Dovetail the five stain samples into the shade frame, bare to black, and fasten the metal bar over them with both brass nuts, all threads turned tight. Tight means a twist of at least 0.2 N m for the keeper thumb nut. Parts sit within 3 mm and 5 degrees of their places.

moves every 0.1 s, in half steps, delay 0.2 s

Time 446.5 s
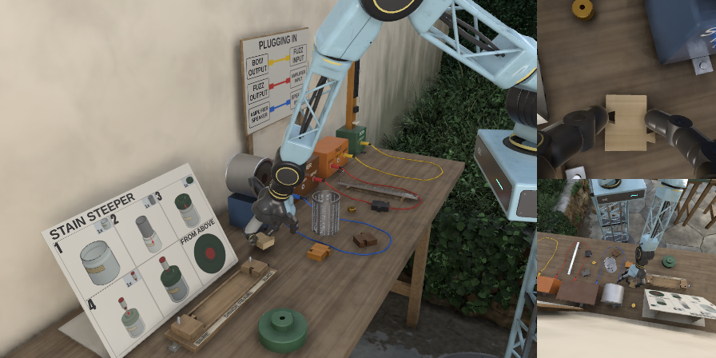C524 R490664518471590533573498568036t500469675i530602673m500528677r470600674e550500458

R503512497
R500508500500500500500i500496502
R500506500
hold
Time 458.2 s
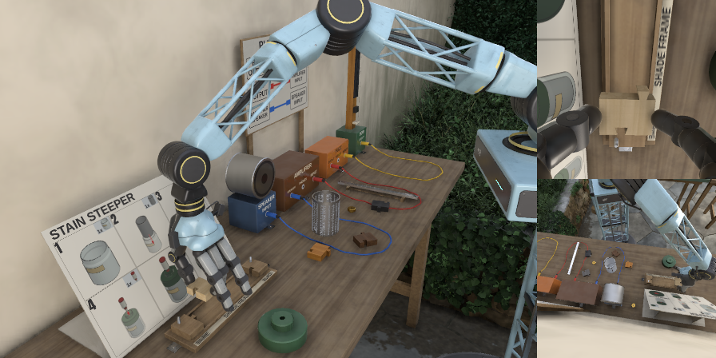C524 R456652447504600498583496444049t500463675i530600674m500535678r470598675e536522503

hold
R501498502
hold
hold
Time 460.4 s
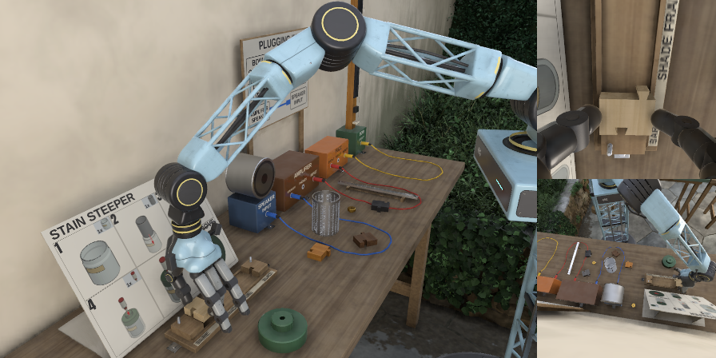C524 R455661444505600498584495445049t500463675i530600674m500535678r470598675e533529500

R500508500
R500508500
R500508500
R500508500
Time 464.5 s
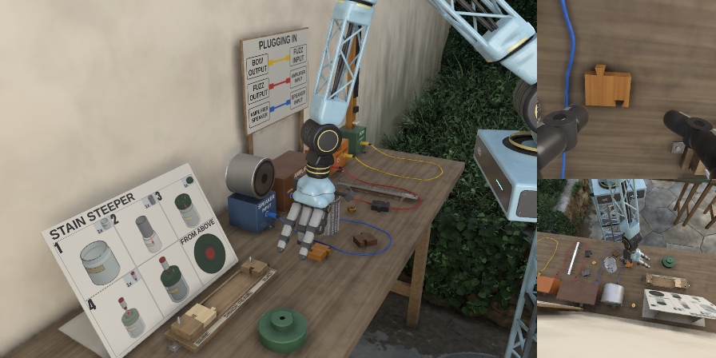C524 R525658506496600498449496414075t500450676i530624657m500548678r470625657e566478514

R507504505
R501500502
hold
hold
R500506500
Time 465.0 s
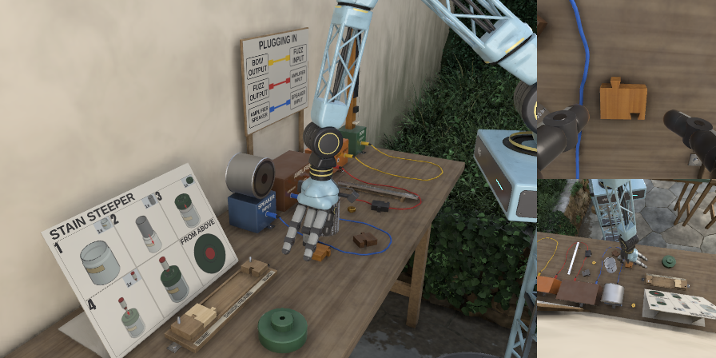C524 R529660508498600497446497416075t500450676i530624657m500548678r470625657e565481517

R500514500
R501522502500498500500
R501524502
R501522502
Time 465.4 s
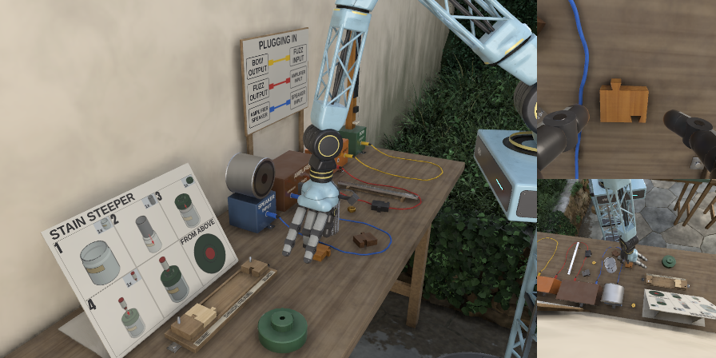C524 R529662508498600497447497415075t500450676i530624657m500548678r470625657e564482517

R500518500
R500514500
R501512502
R501508502
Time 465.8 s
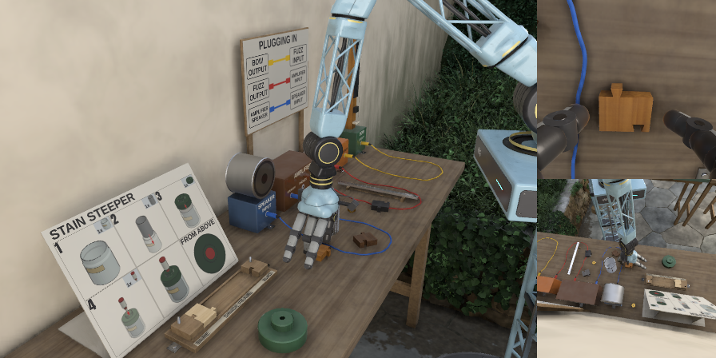C524 R529667508499600497447497415075t500450676i530624657m500548678r470625657e561485516

hold
hold
R500500500498498501500t500501500m500499500
Rt500505500m500495500
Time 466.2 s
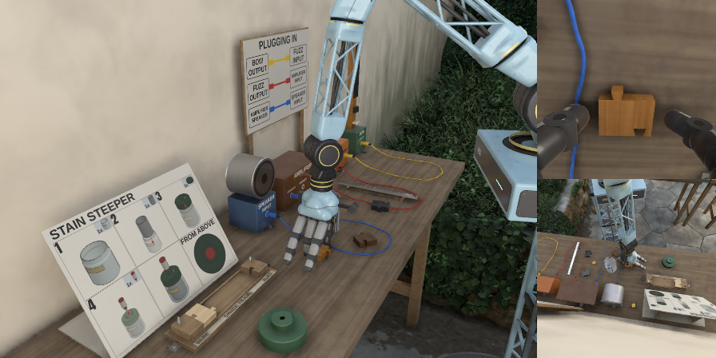C524 R529668508498600497447497415075t500450676i530624657m500548678r470625657e559487516

R501500502500500500500
Rt500505500m500495500
Rt500505500m500495500
Rt500505500m500495500
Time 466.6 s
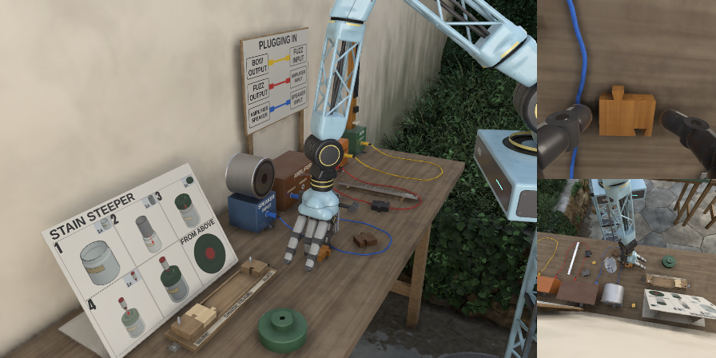C524 R529668508498600497448496415068t500453676i530624657m500544678r470625657e559487517

Rt500505500m500495500
Rt500505500m500495500
Rt500505500m500495500
Rt500505500m500495500
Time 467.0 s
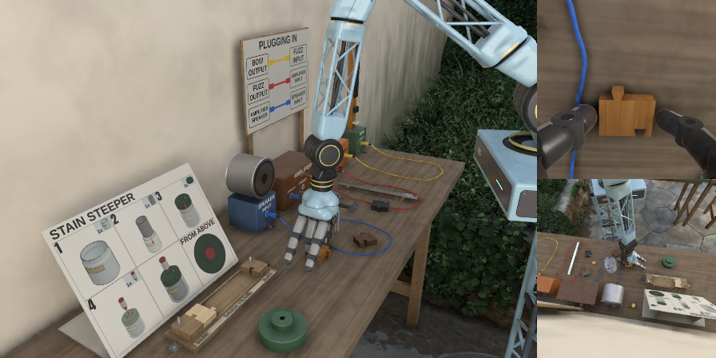C524 R529668508498600497448496415057t500458676i530624657m500539678r470625657e559487517

Rt500502500m500497500
Rt500508498i500496504m500486496r500496504
Rt500516496i500493506m500475493r500493506
Rt500519495i500493506m500470491r500493506
R499498498i500492506m500472491r500492506
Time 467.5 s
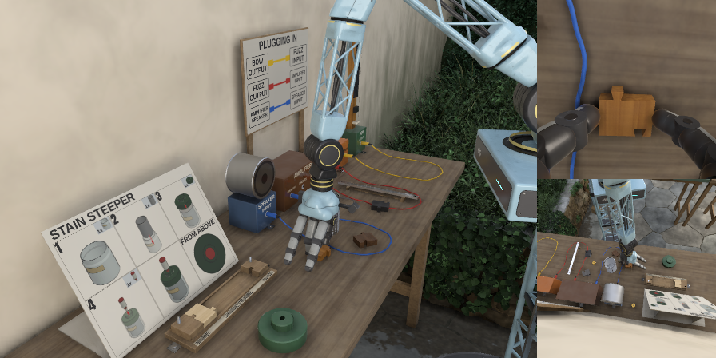C524 R529668508498600497448496415051t500461676i530623659m500536678r470623659e559487517

R491488492501496502500t500520495i500492506m500471491r500492506
R479474484501492504500i500492506r500492506
R458454465503482516500i500492505r500492505
R439438449505470527500i500493504r500492505
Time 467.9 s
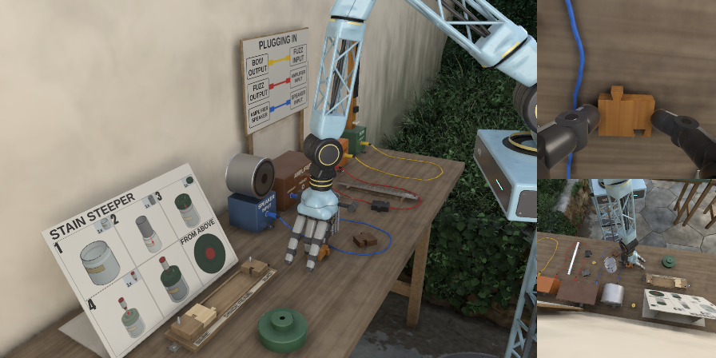C524 R527666507497600497450496414050t500462676i530613667m500535677r470613666e560486516

R437438443507466530500i500495503r500493504
R445450450509466529500i500494503r500493504
R447456455511466525500
R435452450514458520500i500495502r500496502
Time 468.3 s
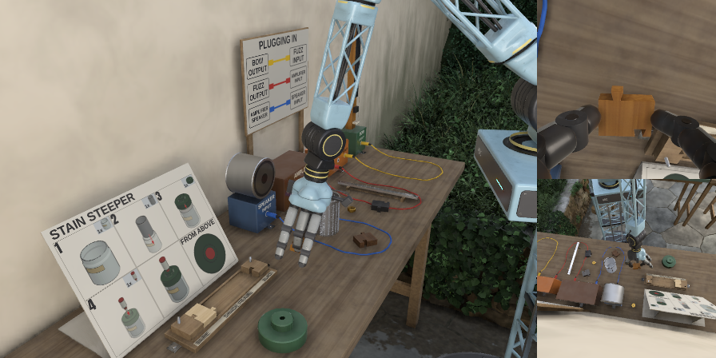C524 R515655497480598499470492405049t500462676i530605672m500535677r470604672e564477503

R423446442519450513500i500495502r500497501
R416452437521444506500i500495502
R415458436521442503500r500497501e500500500
R413472437520444502500r500497501e485514504
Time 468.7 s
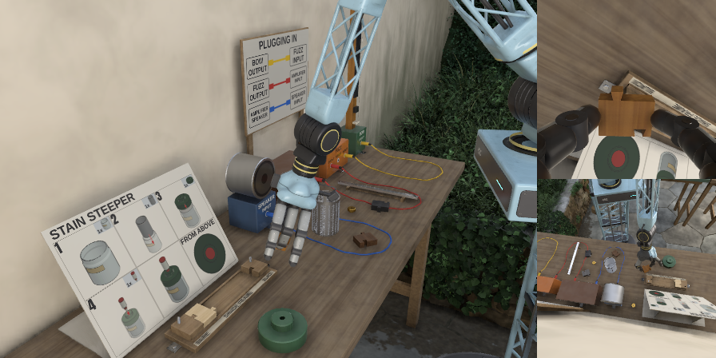C524 R500644487468595500503501400049t500462676i530598675m500535677r470598675e568473487

R415486433521444500500e472526510
R422504435518448493500e454546536
R430516441513454484500e441566557
R435526447508460475500e432582556
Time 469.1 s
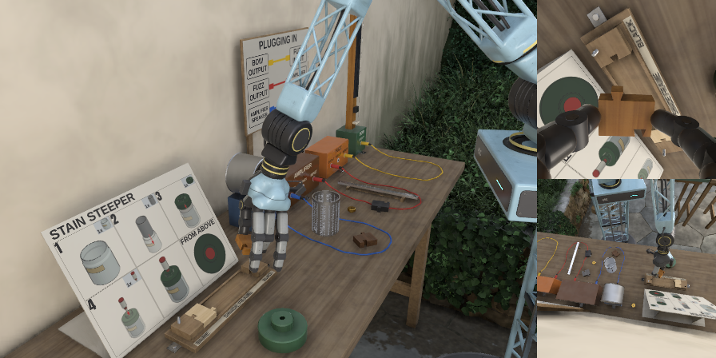C524 R482640472469595502545516412049t500462676i530595676m500535677r470595676e565475488

R442534449504462471500e429592533
R449542449502464467500e432598502
R456548451500468472500e436600483
R464550454499474477500e443596482
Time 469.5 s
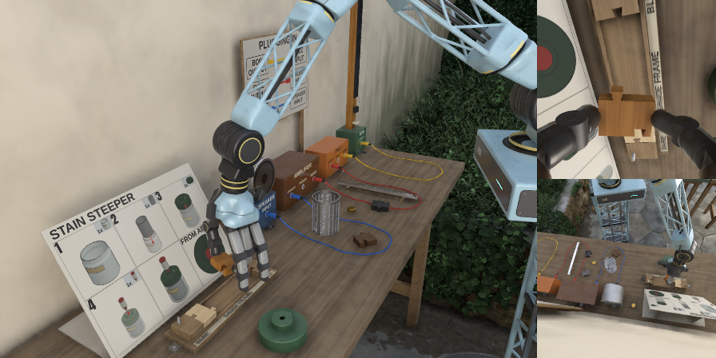C524 R469646461488599500571509430049t500462676i530595676m500535677r470595676e552492498

R475544466498482486500e459574488
R483534480499490496500
R492518491500496500500
hold
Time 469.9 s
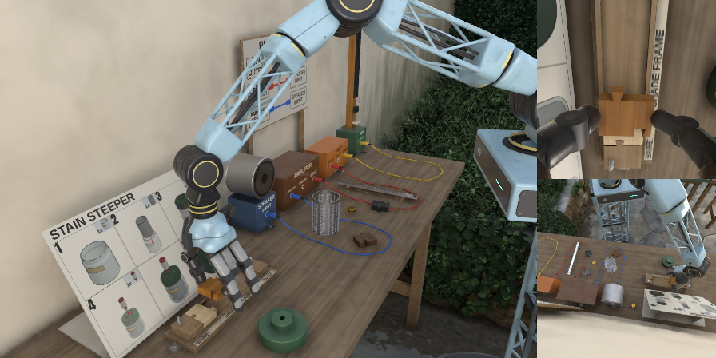C524 R462656453504600499583496444049t500462676i530595676m500535677r470595676e540511495

hold
hold
R503504503497500503500
R503508503
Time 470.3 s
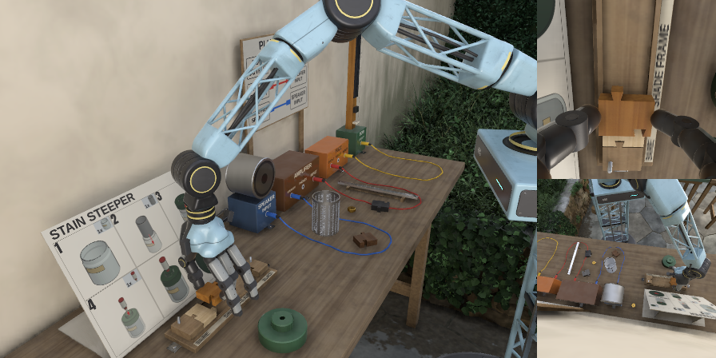C524 R461657452503600499583497444049t500462676i530595676m500535677r470595676e538514494

R503510503
R500510500
R500508500
hold
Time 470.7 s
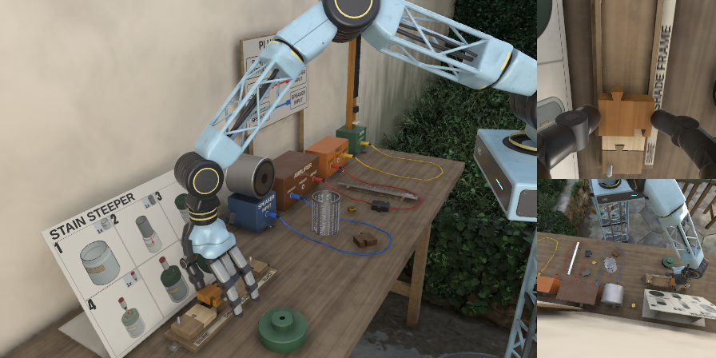C524 R462659453503600498583497445049t500462676i530595676m500535677r470595676e538514495

hold
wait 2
R502500499
R500502497
R500504497
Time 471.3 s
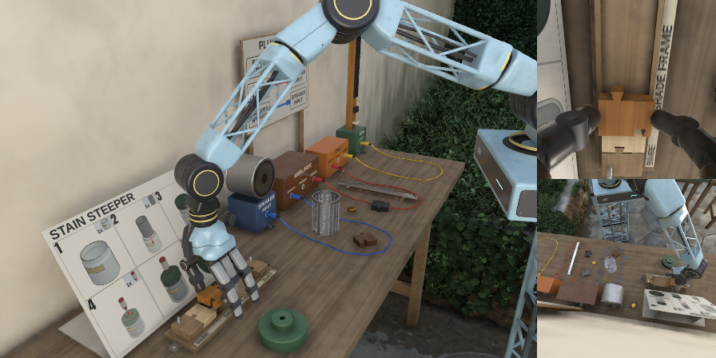C524 R462660453502600498583497445049t500462676i530595676m500535677r470595676e538515495

R500506500
R501508502
R500508500
R500508500
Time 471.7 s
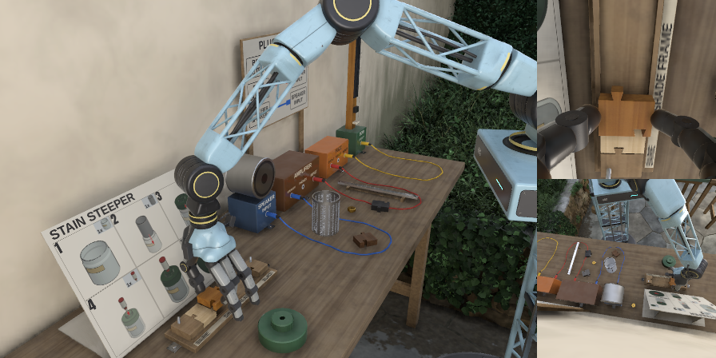C524 R462661452503600498583497445049t500462676i530595676m500535677r470595676e538516495

R499506498500498500500
R500508500
R500508500
R500508500
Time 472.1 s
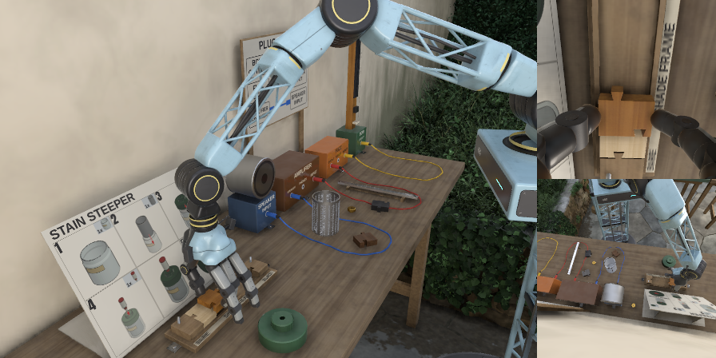C524 R462662452503600498583497445049t500462676i530595676m500535677r470595676e537517495

R500508500
R500508500
R500506500
hold
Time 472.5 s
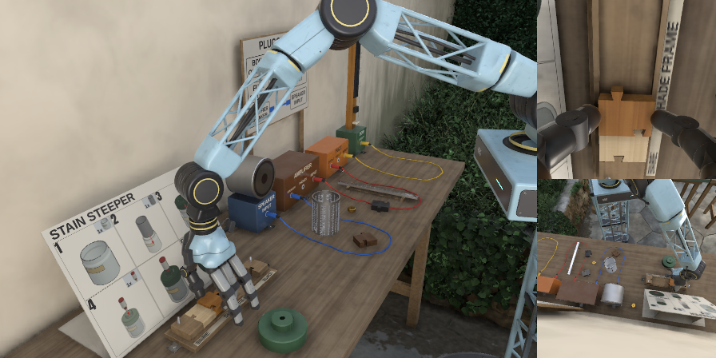C524 R462664452503600498584497445049t500462676i530595676m500535677r470595676e537518495

hold
hold
Rt500510498m500485497
R500502500t500500501m500499500
Rt500499500m500501500
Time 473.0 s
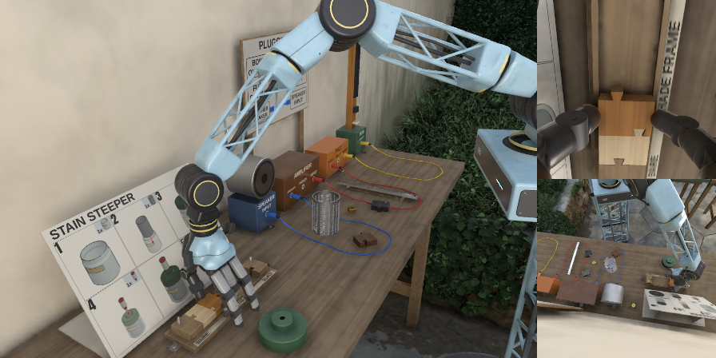C524 R461665452503600498584497445050t500462676i530595676m500535678r470595676e536519494

R501498502
R501496502t500500499
R500490500500502500500t500499500m500501500
R500474500500510500500t500495500i500502499m500505500r500502499
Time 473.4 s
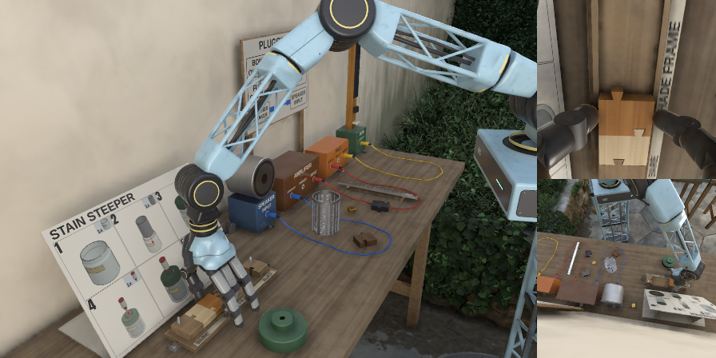C524 R462665452503600498584497445054t500460676i530595676m500537678r470595676e536519494

R503454503500520503500t500491500i500515492m500509500r500515492
R508426509498538510500t500490500i500517491m500510500r500517491
R513406515494554515500t500493500i500516490r500516490
R518404521493560519500i500515489r500515489
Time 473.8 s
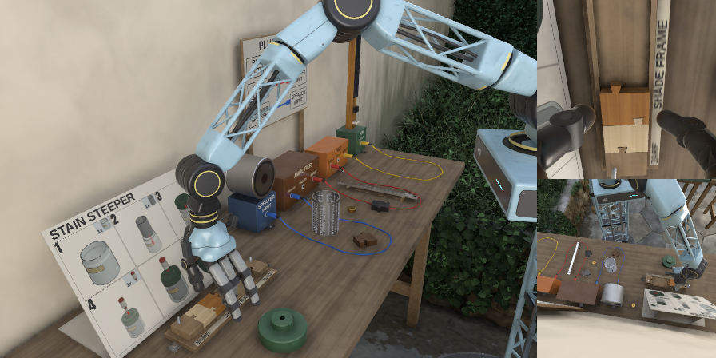C524 R462658453500600498577498436065t500454676i530604672m500543678r470603672e538514494

R520416527493560519500i500512491r500512490
R523428530491558520500i500509493r500509493
R525436534488558520500
R529442538485558520500
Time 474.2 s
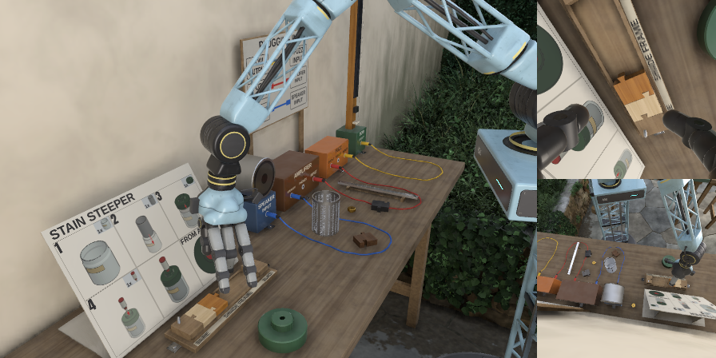C524 R465639457484599496542503409075t500450676i530622659m500548678r470621660e551492492

R530450542483558517500
R532456541483558514500
R533460543482558513500
R536464540482558510500
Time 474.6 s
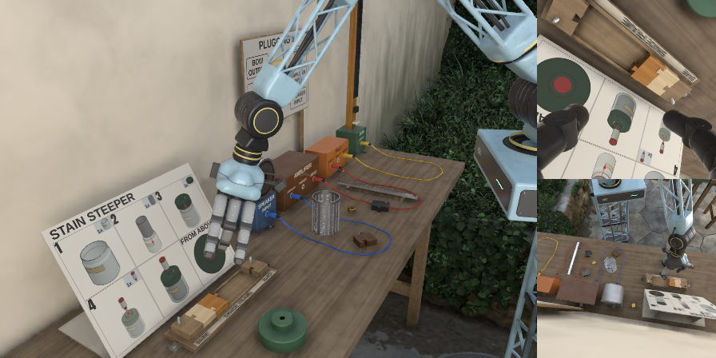C524 R471627466468595495499495400075t500450676i530624657m500548678r470624657e565475488

R537468545480560507500
R537472542480560504500
R539476543480558501500
R539480540479558500500
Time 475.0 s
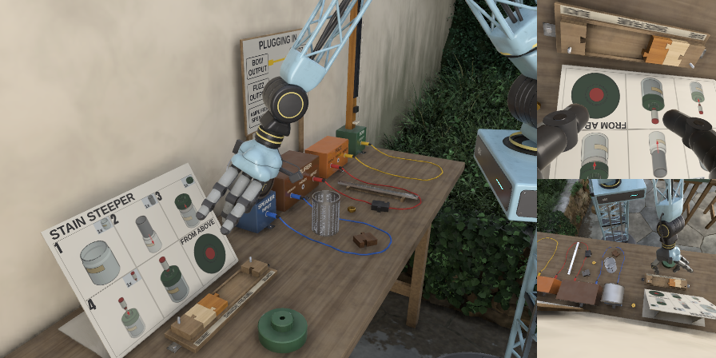C524 R479620475460592498457479412075t500450676i530624657m500548678r470624657e576466484

R540482542477558498500
R540486539477558498500
R542490538477560498500
R544494537477560498500
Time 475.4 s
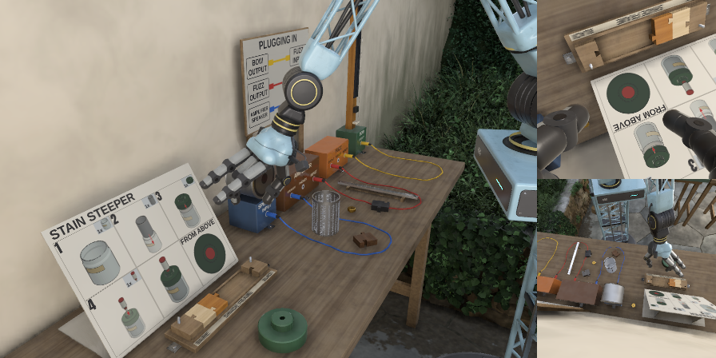C524 R487615483459591500425467443075t500450676i530624657m500548678r470624657e584460483

R542494538479558500500
R544498537479558500500
R544500534479558500500
R544504534479560500500
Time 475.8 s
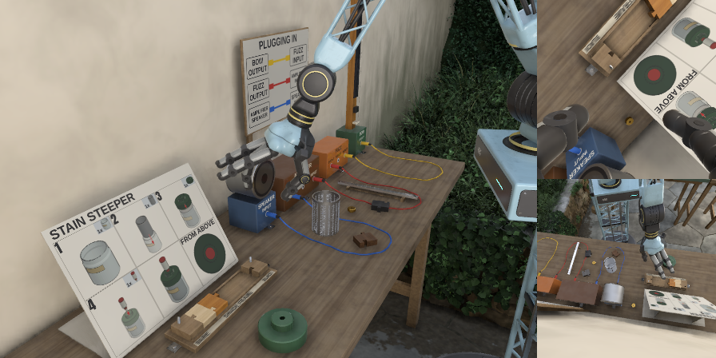C524 R497614491460592503409461488075t500450676i530624657m500548678r470624657e590456483

R545506532479560500500
R547508531478560502500
R547510528478558502500
R546512530478558502500
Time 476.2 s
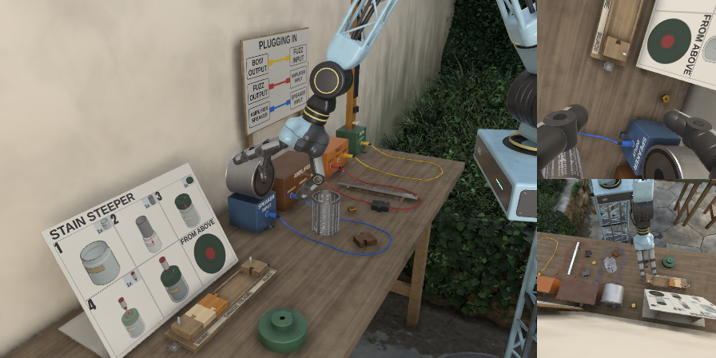C524 R506615498461592506414462535075t500450676i530624657m500548678r470624657e595454483

R547514528478558502500
R547516528480560501500
R547518526480560501500
R546522524480560501500
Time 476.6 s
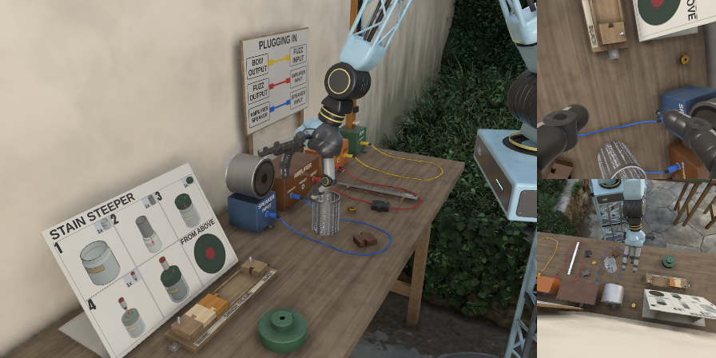C524 R517617504462592508440469574075t500450676i530624657m500548678r470624657e598452487

R546524524479558500500
R548526523479558497500
R549528521479560494500
R545528520481560493500
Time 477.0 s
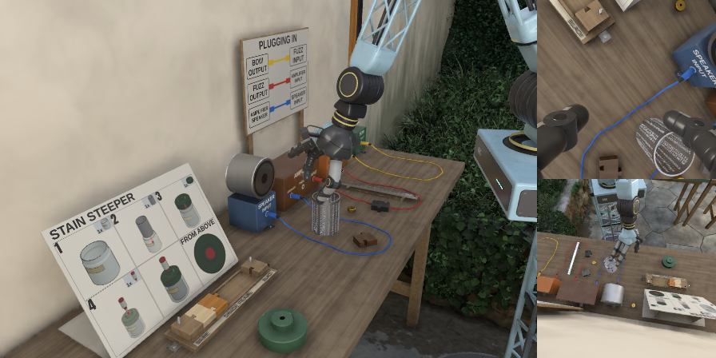C524 R527622509465593510479482596075t500450676i530624657m500548678r470624657e598452492

R545530520482558491500
R547534518483558488500
R547536518484558487500
R545538517486558486500
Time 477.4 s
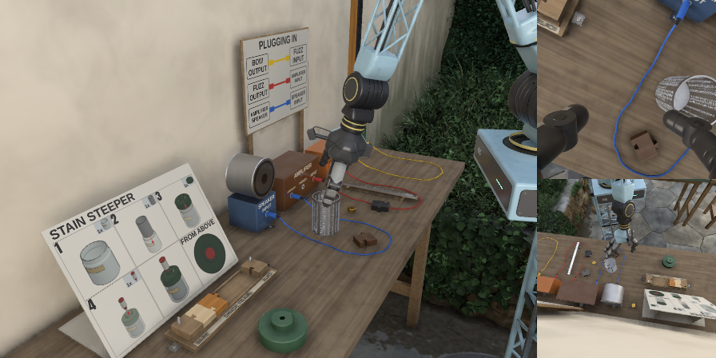C524 R537628513475596510523496597075t500450676i530624657m500548678r470624657e595453491

R548542517487558485500
R548546517487558485500
R550552516489560483500
R553560516492562484500e430556475
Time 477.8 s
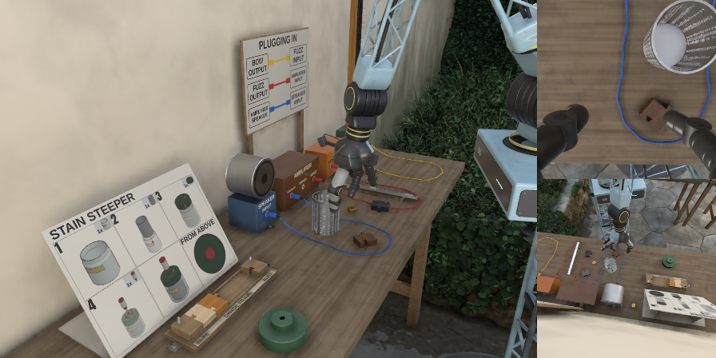C524 R547636517488599506563502578075t500450676i530624657m500548678r470624657e586459480

R553566516493560485500e428560492
R547566513497550490500e433556517
R539564509498538494500e443548535
R528554505499522496500e457540539
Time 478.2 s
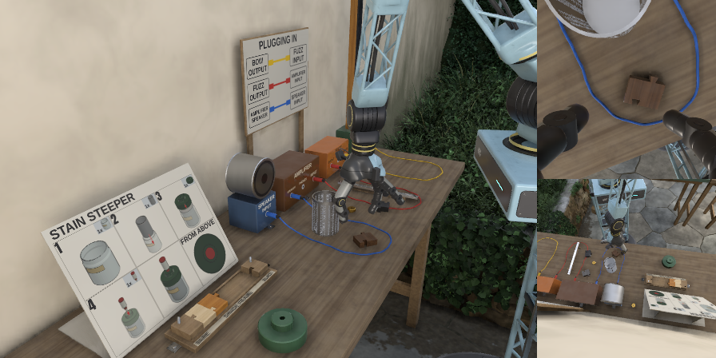C524 R559649520501600502591498542075t500450676i530624657m500548678r470624657e571471477

R515540503e470530533
R506522501e484516518
Re494506508
hold
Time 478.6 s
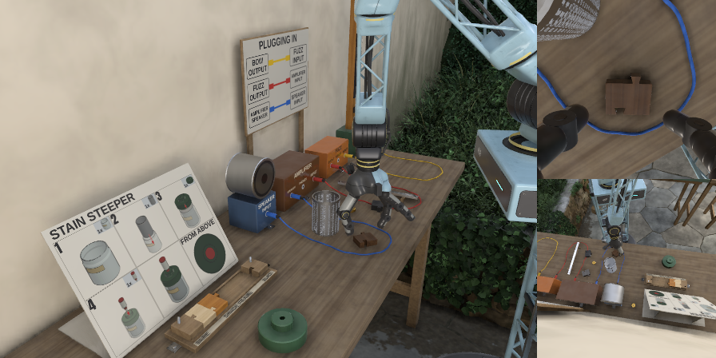C524 R564660520504600501595496529075t500450676i530624657m500548678r470624657e561479485

hold
R501506504
R501514510498500501500
R501520510
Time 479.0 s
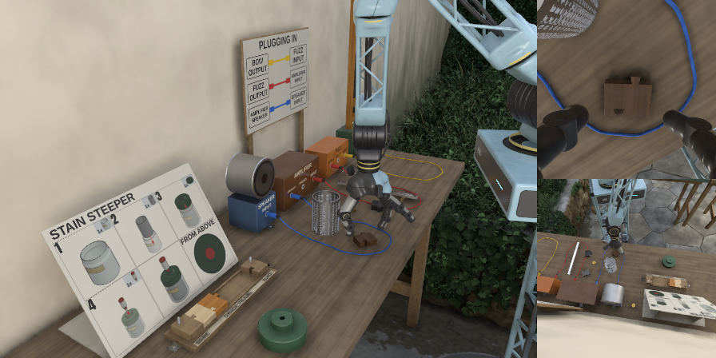C524 R564660520504600501595496530075t500450676i530624657m500548678r470624657e561480486

R501522507
R501520502
R500518500
R500516500
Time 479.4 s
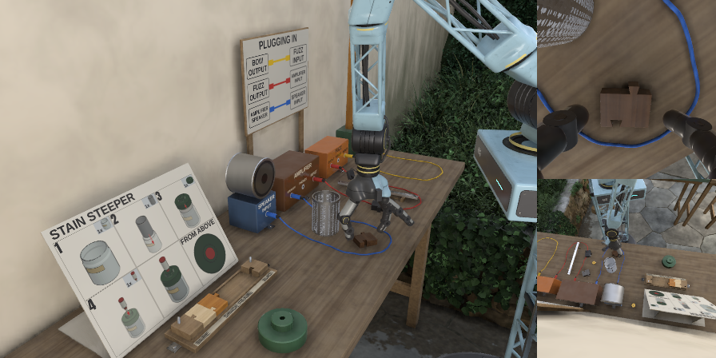C524 R564664522503600501595497530075t500450676i530624657m500548678r470624657e557484488

R500512500
hold
hold
hold
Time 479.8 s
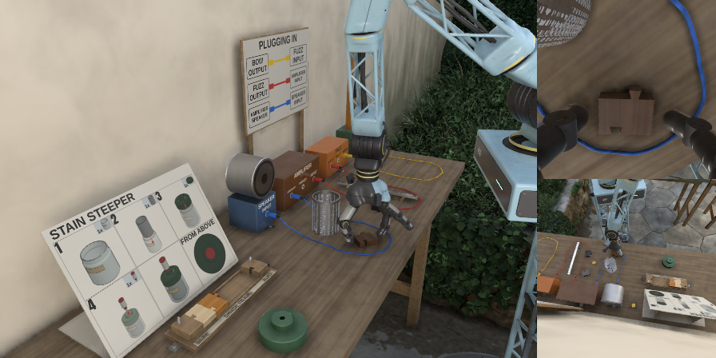C524 R564667522503600501595497530075t500450676i530624657m500548678r470624657e554488487

Rt500504500m500497500
Rt500505500m500495500
Rt500505500m500495500
Rt500505500m500495500
Rt500505500m500495500
Rt500505500m500495500
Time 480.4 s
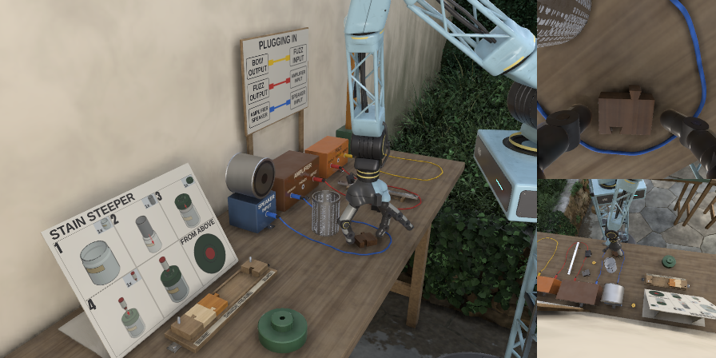C524 R564667522503600501595497530068t500453676i530624657m500544678r470624657e554488487

Rt500505500m500495500
Rt500505500m500495500
Rt500505500m500495500
Rt500501500m500495500
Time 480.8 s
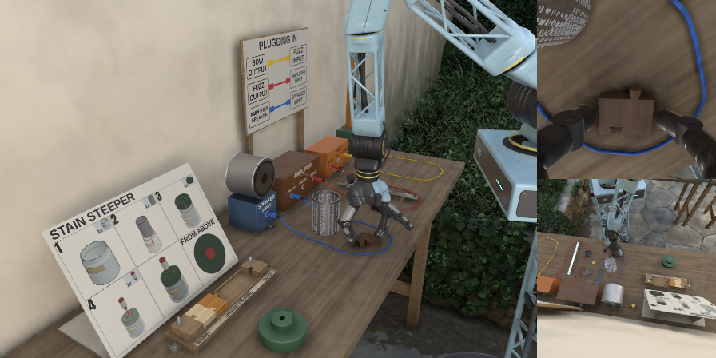C524 R564667522503600501595497530057t500458676i530624657m500539678r470624657e554488487

Rt500506499i500498502m500490498r500498502
Rt500514497i500494505m500479494r500493506
Rt500521494i500493506m500471490r500493506
Ri500492506r500492506
R498488501t500521494i500492506m500470490r500492506
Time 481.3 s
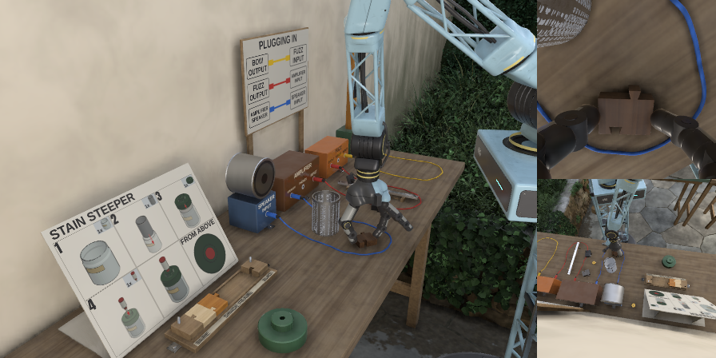C524 R564667522503600501595497530050t500461676i530620661m500535678r470620661e554488487

R497468500i500492506r500492506
R492448496t500520495i500492505r500492505e544450490
R482438491i500492505r500492505e548448460
R476434486i500492505r500493504e549452441
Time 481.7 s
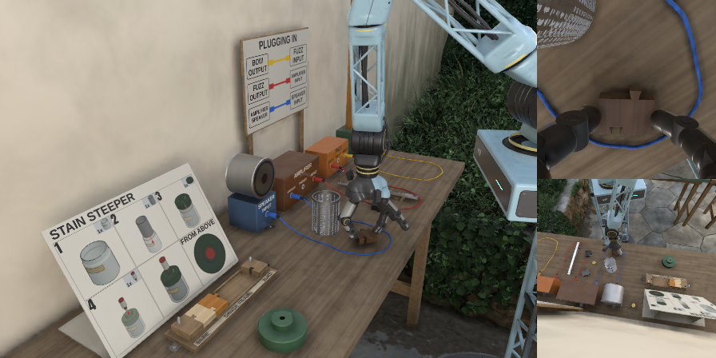C524 R563663522503600501595497530049t500462675i530611668m500535678r470611668e557484488

R473430486500498500500i500492504r500492504e555452441
R461420481502486506500e569444445
R448412475505470512500i500496502r500494503
R447422474504454515500i500495502r500494502
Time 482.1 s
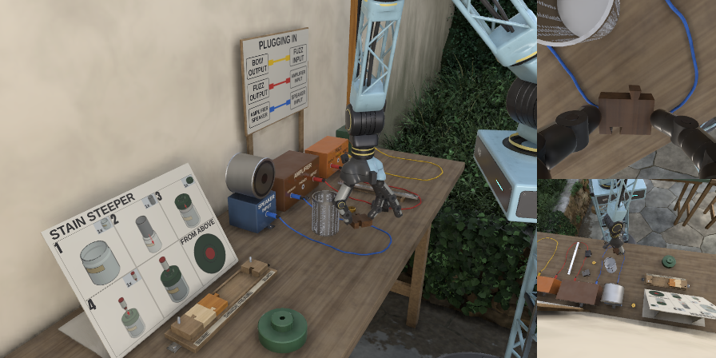C524 R558648519502600501595498531049t500462675i530601674m500535678r470601673e568473478

R452440477506442516500
R455454480510438518500
R458460481511438517500
R461464478513438515500
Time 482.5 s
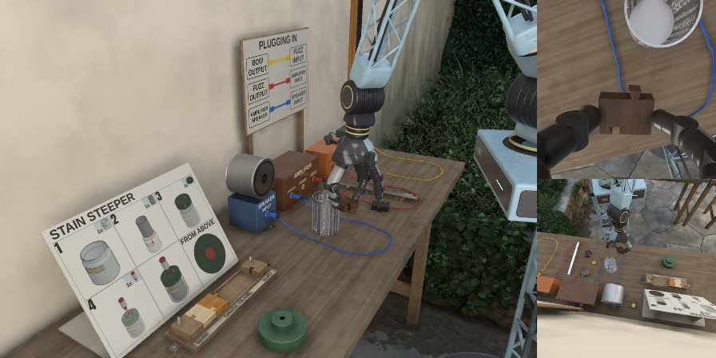C524 R547633515490599504577506563049t500462675i530595676m500535678r470594676e585461474

R459468479513438515500
R462470482514442514500
R463472484516444513500
R465476480517442512500
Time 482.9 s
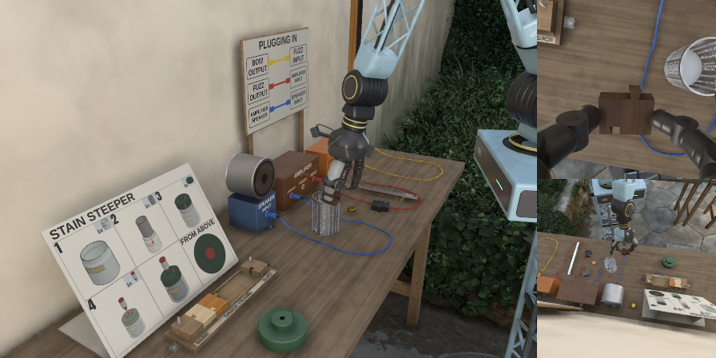C524 R539627511478598505545505589049t500462675i530595676m500535678r470594676e595454483

R462478480518440509500
R461480481518440509500
R459482479519440507500
R461482481521440506500
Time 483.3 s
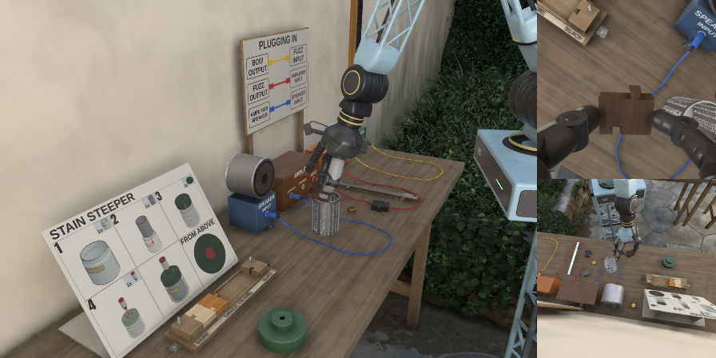C524 R529621507468594506497492600049t500462675i530595676m500535678r470594676e600451491

R461484478521440503500
R461488478523440502500
R459492479523440499500
R461494478523440499500
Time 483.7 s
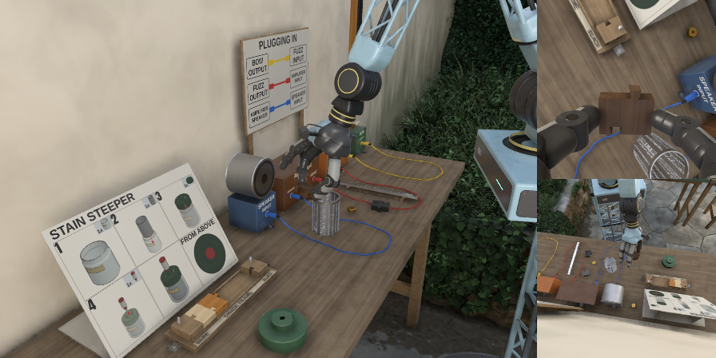C524 R521618502462592505455477586049t500462675i530595676m500535678r470594676e601451493

R461494478523440499500
R464496478523440499500
R462498480524442501500
R461502478524442501500
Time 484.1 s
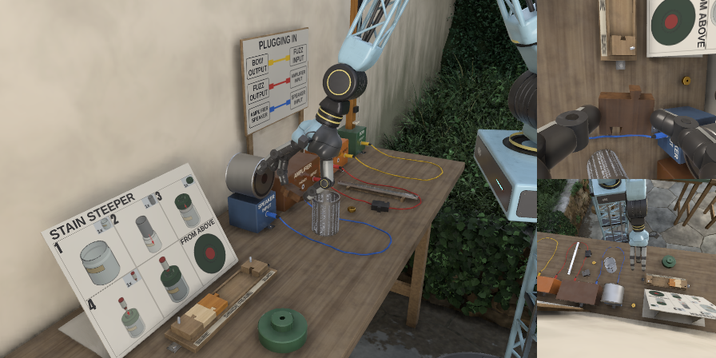C524 R512617498461592503422465552049t500462675i530595676m500535678r470594676e597453489

R462502477524440501500
R462504477524440501500
R465506477524440501500
R464510475524440501500
